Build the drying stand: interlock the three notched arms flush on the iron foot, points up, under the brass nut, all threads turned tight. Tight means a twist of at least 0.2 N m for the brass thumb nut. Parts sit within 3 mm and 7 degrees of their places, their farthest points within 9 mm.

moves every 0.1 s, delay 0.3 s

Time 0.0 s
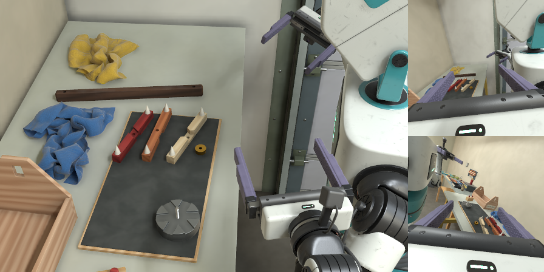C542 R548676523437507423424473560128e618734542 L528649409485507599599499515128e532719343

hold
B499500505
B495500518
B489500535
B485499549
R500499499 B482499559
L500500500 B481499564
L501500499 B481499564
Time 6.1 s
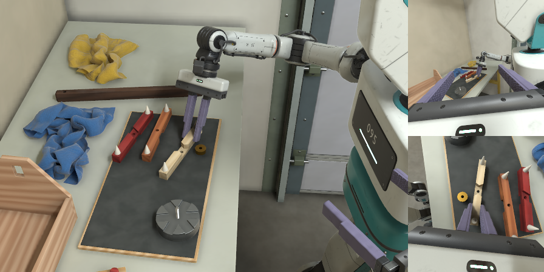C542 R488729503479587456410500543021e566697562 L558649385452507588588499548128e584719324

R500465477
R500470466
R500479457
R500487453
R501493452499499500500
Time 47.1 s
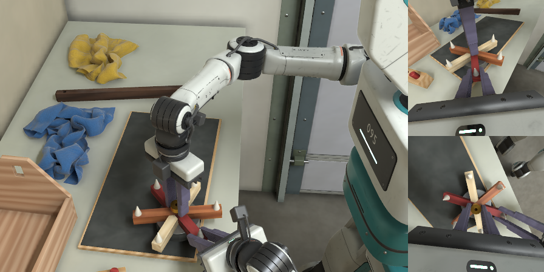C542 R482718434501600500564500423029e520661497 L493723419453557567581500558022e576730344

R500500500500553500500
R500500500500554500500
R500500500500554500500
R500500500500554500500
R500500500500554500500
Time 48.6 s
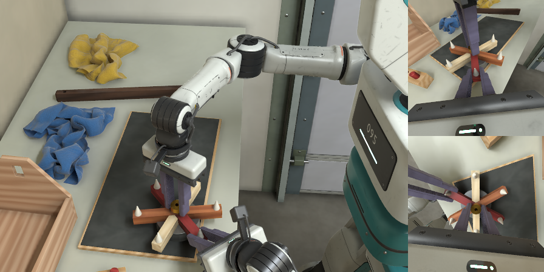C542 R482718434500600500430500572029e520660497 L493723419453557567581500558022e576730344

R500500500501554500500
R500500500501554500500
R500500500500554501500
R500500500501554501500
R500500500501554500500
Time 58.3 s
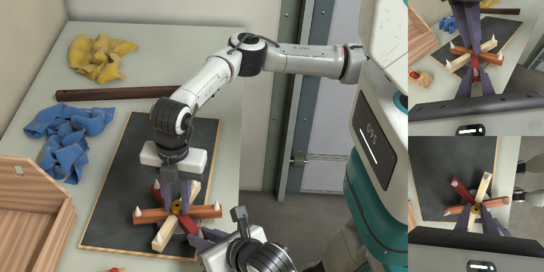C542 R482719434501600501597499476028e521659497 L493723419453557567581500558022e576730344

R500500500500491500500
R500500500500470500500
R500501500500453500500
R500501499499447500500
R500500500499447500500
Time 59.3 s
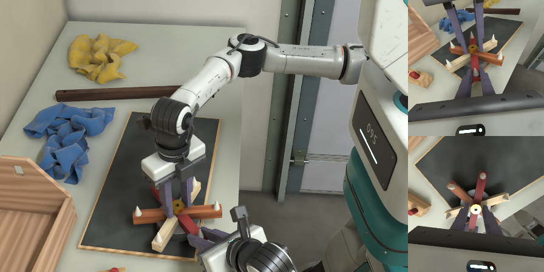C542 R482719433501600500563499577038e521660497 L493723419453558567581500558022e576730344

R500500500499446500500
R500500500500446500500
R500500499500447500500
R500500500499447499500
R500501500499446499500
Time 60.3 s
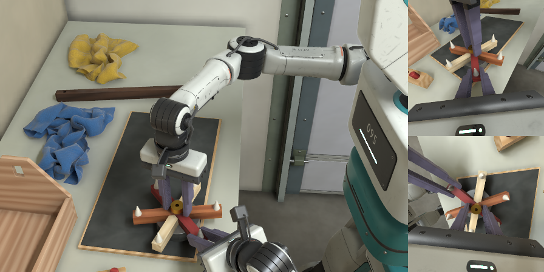C542 R482719433501600501402501520038e520661496 L493723419453557567581500558022e576730344

R500500500499447499500
R500500501499446500500
R500500500499446500500
R500500500500446500500
R500500500500446500500
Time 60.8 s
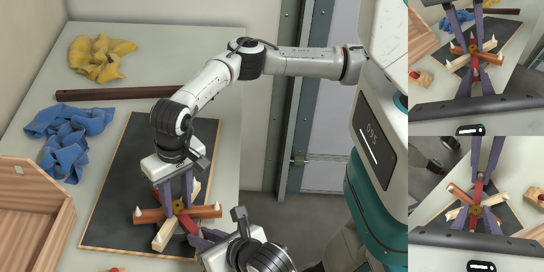C542 R482719434501600501432501426038e520661497 L493723419453557567581500558022e576730344

R500500500500446499500
R499500500500447499500
R500500499500447500500
R500500500500455500500
R500500500500475500500
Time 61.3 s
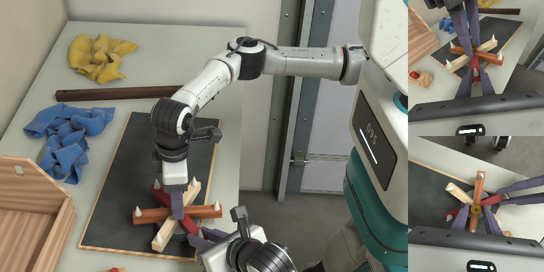C542 R482719434501600501528501404038e520662497 L493723419453558567581500558022e576730344

hold
hold
R500500501500501500483
hold
R499500500
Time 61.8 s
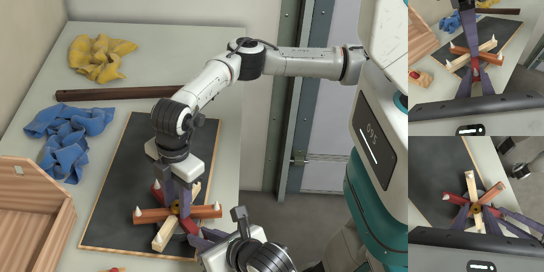C542 R482719433500600501573500431038e520662497 L493723419453557567581500558022e576730344

hold
hold
hold
R500500500500508500500
R500500500500529500492
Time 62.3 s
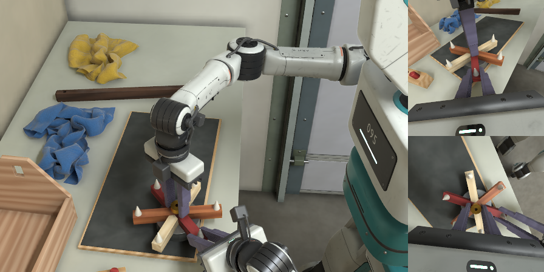C542 R482719434501600501572500431027e520662497 L493723419453557567581500558022e576730344

R500500500500547500500
R500500500500553500500
R500500500501554500500
R500500500501554500500
R500500500501553501500
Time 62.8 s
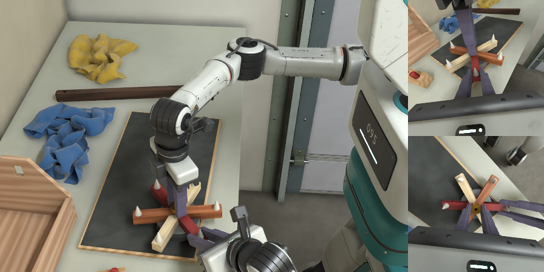C542 R482719434501600501540500408027e520662497 L493723419453558567581500558022e576730344

R500500500501554501500
R500500500501554500500
R500500500501554500500
R500500499501554500500
R500500499501554500500
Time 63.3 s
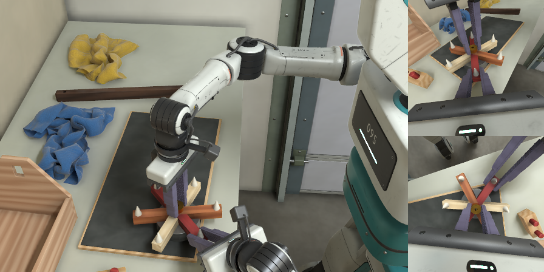C542 R482719434501600501434501425027e520661497 L493723419453558567581500558022e576730344

R500500499501554500500
R500500499501553500500
R500500499501553501500
R500500499500554501500
R500500499500554501500
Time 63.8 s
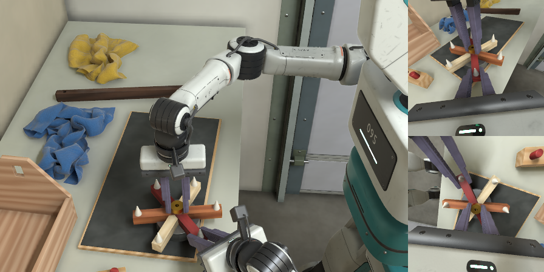C542 R482719434501600501402501518027e520661497 L493723419453558567581500558022e576730344

R500500499500554501500
R500500499501554501500
R500500499501554500500
R500500500501554500500
R500500500501554501500
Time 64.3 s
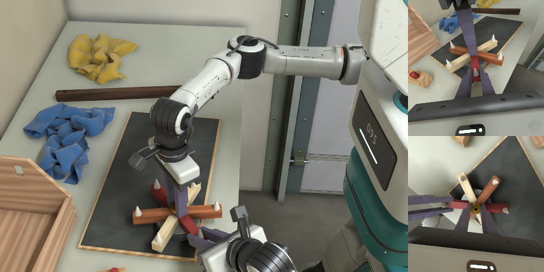C542 R482719434501600500465500594027e520660497 L493723419453558567581500558022e576730344

R500500500501554501500
R500500500501554500500
R500500500501553500500
R500500500501553500500
R500500500501554500500
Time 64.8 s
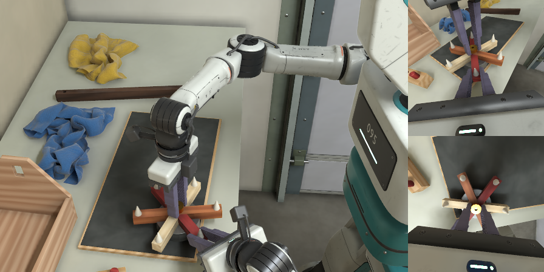C542 R482719434501600500562500578027e520660497 L493723419453558567581500558022e576730344

R500500500501554500500
R500500500501545500500
R500500500501524500500
R500500500501507500500
hold
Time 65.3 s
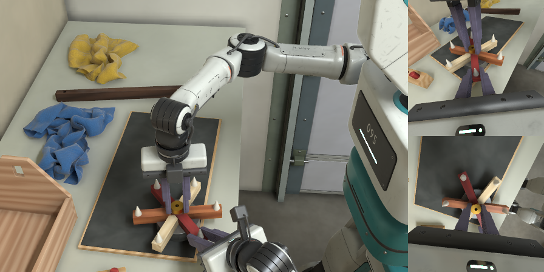C542 R482719433501600500599500490027e521659497 L493723419453558567581500558022e576730344

R500500500500500500500
hold
hold
R500500500500500500511
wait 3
R500500500500492500500
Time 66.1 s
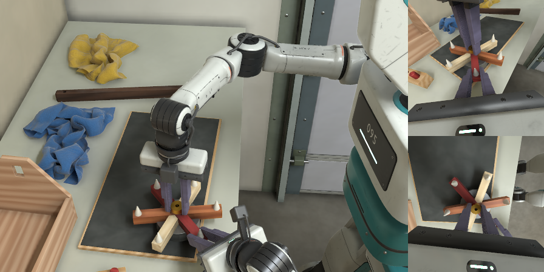C542 R482719433501600501597500477033e521659497 L493723419453557567581500558022e576730344

R500500500500471500500
R500500500500453500500
R500500500500447500500
R500500500500446499500
R500500500500446499500
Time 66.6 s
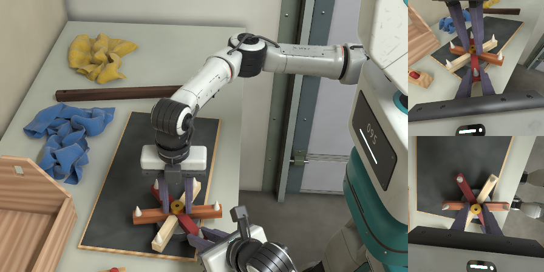C542 R482719433500600501599500516038e521659497 L493723419453557567581500558022e576730344

R500501500500446500500
R500501501500446500500
R499500500500447500500
R499500500499447500500
R500500500499446499500
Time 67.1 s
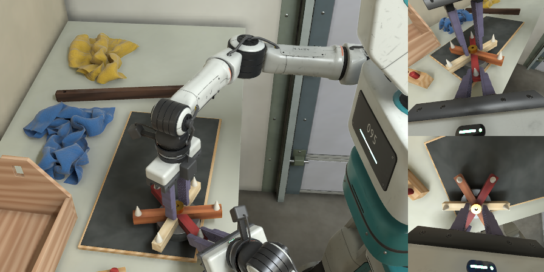C542 R482719433500600501546499589038e520660497 L493723419453557567581500558022e576730344

R500500500500446500500
R500500499500446500500
R500500500500446500500
R500500500500446500500
R500500500500446499500
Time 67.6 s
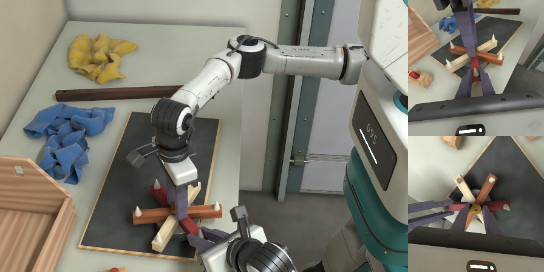C542 R482719433500600501439500579038e520661497 L493723419453557567581500558022e576730344

R500500500500447499500
R500501500500447500500
R500501500500446500500
R500500500500446499500
R499500500500446499500
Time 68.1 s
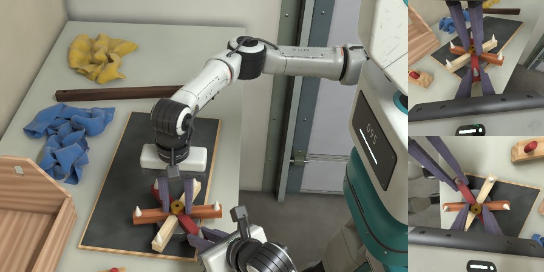C542 R482719433500600501401500489038e520661497 L493723419453557567581500558022e576730344

R500500500499446500500
R500500500499446500500
R500500500500447500500
R500500500500447500500
R500500500500446499500
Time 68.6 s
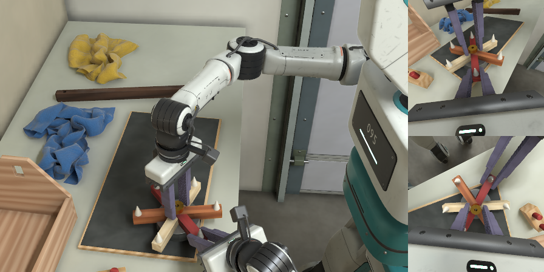C542 R482719434500600500458500409038e520662497 L493723419453558567581500558022e576730344

R499500500500446499500
R500500499500446500500
R500500500500455500500
R500500501500476500500
R500500500500493500500
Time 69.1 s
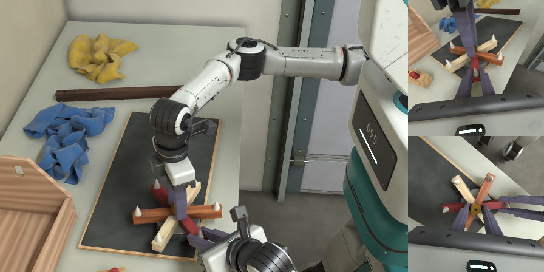C542 R482719433501600500556500417038e520662497 L493723419453557567581500558022e576730344

hold
R500500500500500500484
hold
hold
hold
hold
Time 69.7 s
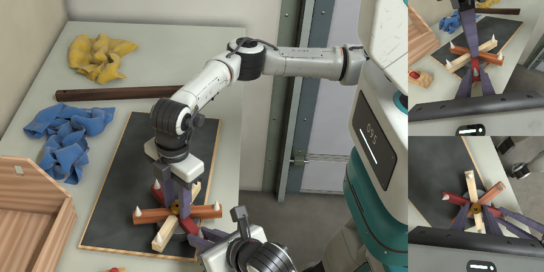C542 R482719433501600500573500431038e520662497 L493723419453557567581500558022e576730344

hold
R500500500500509500500
R500500500500530500490
R500500500500547500500
R500500500500553500500
R500500500501553500500
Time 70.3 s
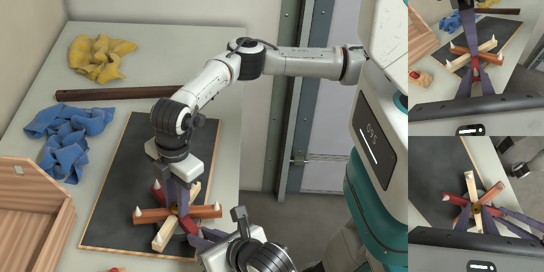C542 R482719434501600500564500423029e520662497 L493723419453558567581500558022e576730344

R500500500501554500500
R500500500501554501500
R500500500501554501500
R500500500500548500500
R500500500500534500500
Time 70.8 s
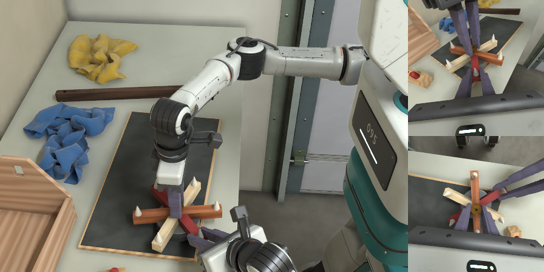C542 R482719434501600500479500402029e520662497 L493723419453558567581500558022e576730344

R500500500500523500500
R500500500500518500500
R500500500500517500500
R500500500500518500500
R500500500500524500500
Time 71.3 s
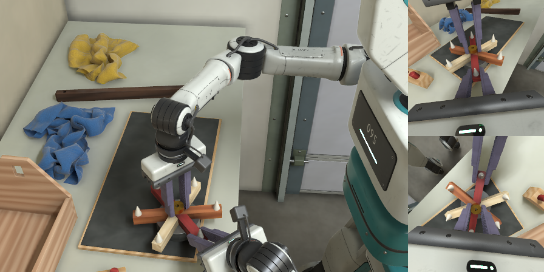C542 R482719434500600500415501447028e520661497 L493723419453558567581500558022e576730344

R500500500500537500500
R500500500500543500500
R500500500500533500500
R500500500500522500500
R500500500501519500500
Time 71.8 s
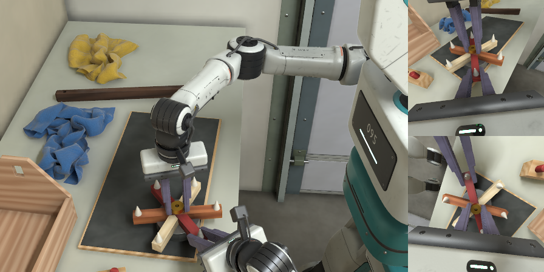C542 R482719434501600500400501496028e520661497 L493723419453558567581500558022e576730344

R500500500501518500500
R500500500500517500500
R500500500500523501500
R500500500500538501500
R500500500500549500500
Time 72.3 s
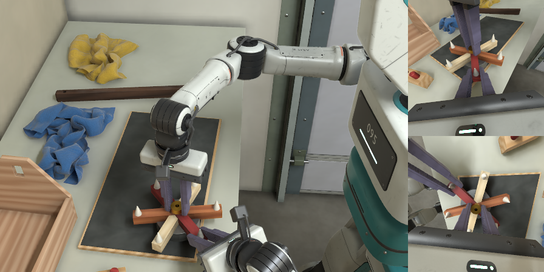C542 R482719434501600501408500538028e520661497 L493723419453557567581500558022e576730344

R500500500500553500500
R500500500500554500500
R500500500501554500500
R500500500501554500500
R500500500501554501500
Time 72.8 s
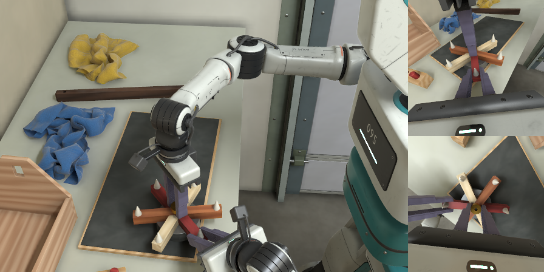C542 R482719434501600500465500594028e520661497 L493723419453557567581500558022e576730344

R500500500501553501500
R500500500500553500500
R500500500500554500500
R500500500501554500500
R500500500501554500500
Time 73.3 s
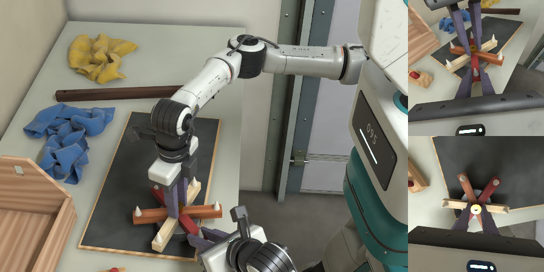C542 R482719434500600501561499579028e520660497 L493723419453558567581500558022e576730344

R500500500500554500500
R500500500500545500500
R500500500500524500500
R500500500500507500500
hold
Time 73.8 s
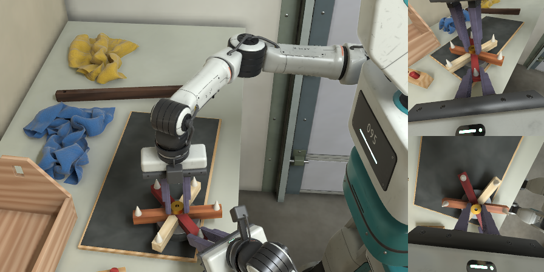C542 R482719434501600500599499490028e521659497 L493723419453557567581500558022e576730344

hold
R500500500500500500510
hold
hold
hold
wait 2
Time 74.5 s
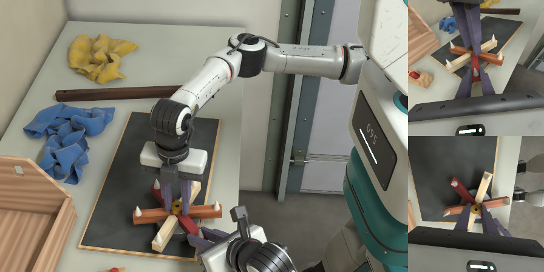C542 R482719434501600500597499477028e521659497 L493723419453557567581500558022e576730344

R500500500500492500500
R500500499500472500500
R500500499500455500500
R500500500500450500500
R500501500500449500500
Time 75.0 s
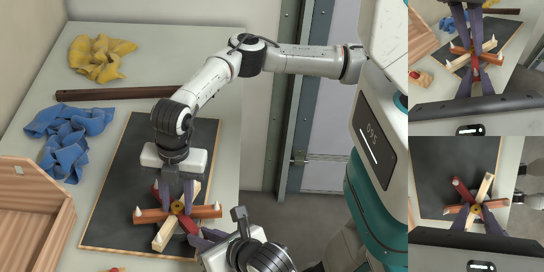C542 R482719433501600500600499496038e521659497 L493723419453558567581500558022e576730344

R500501500500448500500
R500500500500448500500
R500500500500449499500
R500500501500449499500
R500500500499449500500
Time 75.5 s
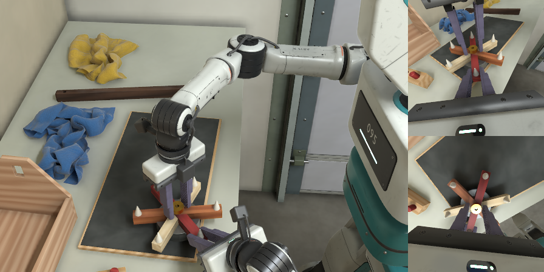C542 R482719433500600501559499581038e520660497 L493723419453557567581500558022e576730344

R499500500499449500500
R500500500500449500500
R500500500500449500500
R500500500500448500500
R499501500500449499500
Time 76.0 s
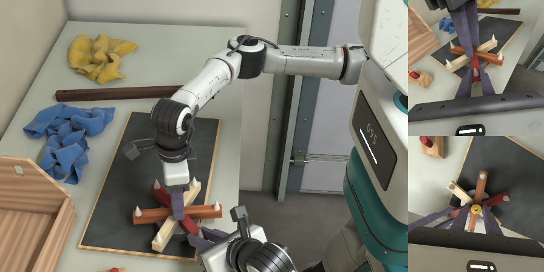C542 R482719433500600500467500594038e520661497 L493723419453558567581500558022e576730344

R500501500500449499500
R500500500499449500500
R500499500499449500500
R500500500500448500500
R500501500500448500500
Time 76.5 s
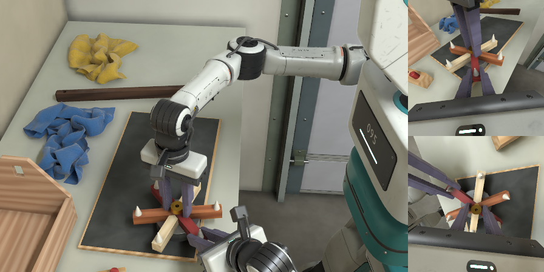C542 R482719433501600500403501525038e520661497 L493723419453557567581500558022e576730344

R500500500500449499500
R500500500500449499500
R500500499500449500500
R500500500499449500500
R500500500499457500500
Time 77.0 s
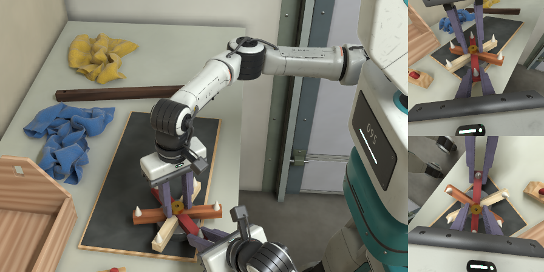C542 R482719433501600501426501433038e520662497 L493723419453558567581500558022e576730344

R499500500500477500500
hold
R500500500500499500500
R500500500500500500483
R500500500
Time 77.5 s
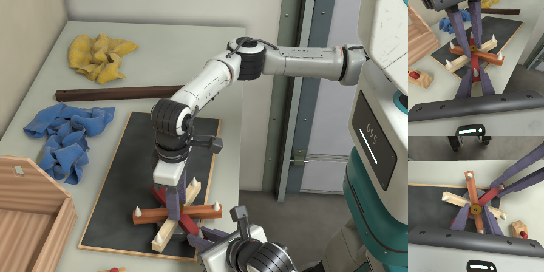C542 R482719433501600500476500403038e520662497 L493723419453558567581500558022e576730344

hold
hold
hold
hold
R500500500500508500500
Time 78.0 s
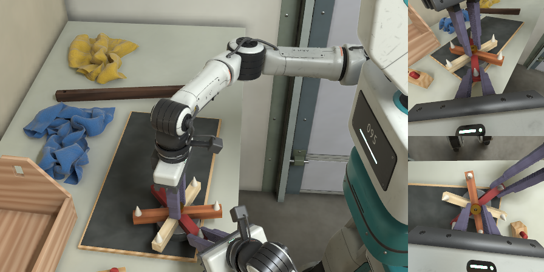C542 R482719434501600500476501403029e520662497 L493723419453558567581500558022e576730344

R500500500500530500500
R500500500500547500490
R500500500500553500500
R500500500501548500500
R500500500501534500500
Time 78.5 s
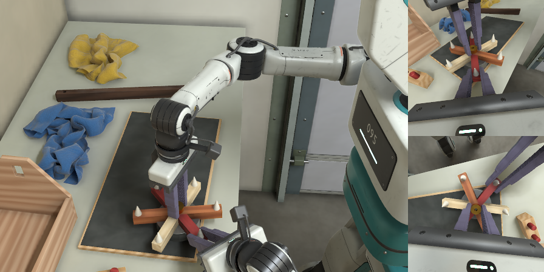C542 R482719433501600500440501420028e520662497 L493723419453558567581500558022e576730344

R500500500500523500500
R500500500500519500500
R500500500500518500500
R500500500500518500500
R500500500500523500500
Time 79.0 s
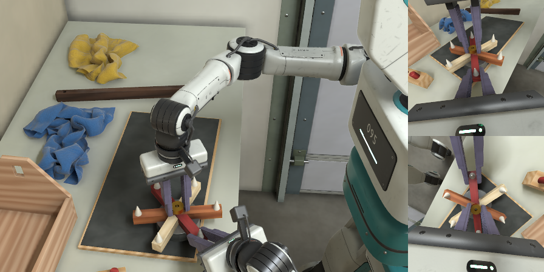C542 R482719433501600500404501471028e520661497 L493723419453558567581500558022e576730344

R500500500500537500500
R500500500501543500500
R500500500501534500500
R500500500500523500500
R500500500500518500500
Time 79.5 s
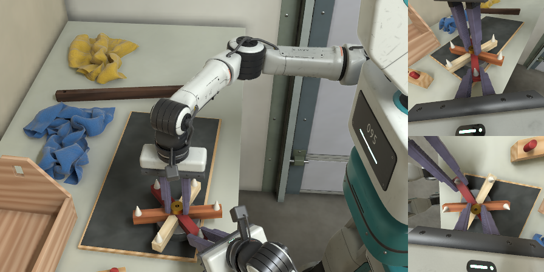C542 R482719433501600500404501527028e520661497 L493723419453558567581500558022e576730344

R500500500500518500500
R500500500500518500500
R501500500500523500500
R501500500500537500500
R501500500500549500500
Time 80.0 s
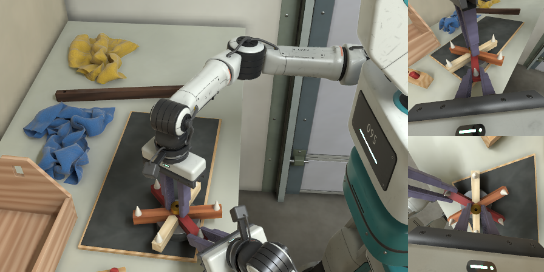C542 R482719433501600500421500562027e520661497 L493723419453558567581500558022e576730344

R501500500501554500500
R500500500500498500500 L500500500500500500500
R499500500499474500490
R500500500500490500490
R500500500
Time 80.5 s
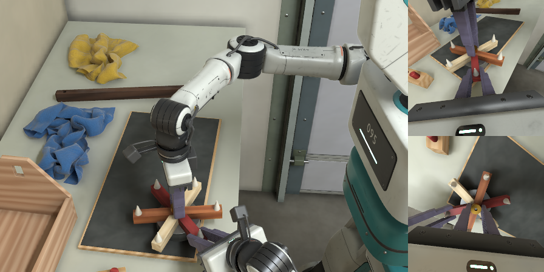C542 R482719434501600500463500593028e520661497 L493723418453557567581500558022e576730344

hold
R500500500500501500500
R500500500500514500500
R500500500500532500500
R500500500500531500500
R500500500500515500490
